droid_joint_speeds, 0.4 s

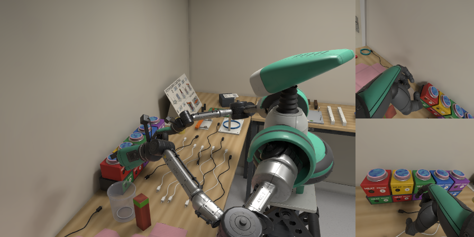R joints 60 39 -64 102 31 -70 95, 586 -89 167, 23 42 -88, 89 -45 2, 40, tips 16 9 118, 15 85 121, 6 44 74, -10 41 66, -22 39 59. L joints 54 78 -41 121 58 -49 116, 546 241 357, 50 -73 -46, -76 -63 17, 15, tips 18 -26 107, 17 -68 107, 6 -43 74, -10 -40 67, -21 -39 60. Torso joints 346. Base. Camera 53 972 895, 33 -84 -43, -94 -35 -4

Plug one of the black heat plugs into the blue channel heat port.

[-0.04, -0.31, -0.23, -0.80, 0.09, 0.73, -0.49, 0.81, 0.002, 0.023, -0.011, 0.004, -0.027, -0.014, 0.000, 0.000, 0.000, 0.000, 0.000, 0.000, 0.000, 0.000, 0.000, 0.00, 0.00, 0.00, 0.00, 0.00, 0.00, 0.00, 0.84, 0.000, 0.000, 0.000, 0.000, 0.000, 0.000, 0.000, 0.000, 0.000, 0.000, 0.000, 0.000, 0.000, 0.000, 0.000, 0.000, 0.000, 0.000, 0.000]
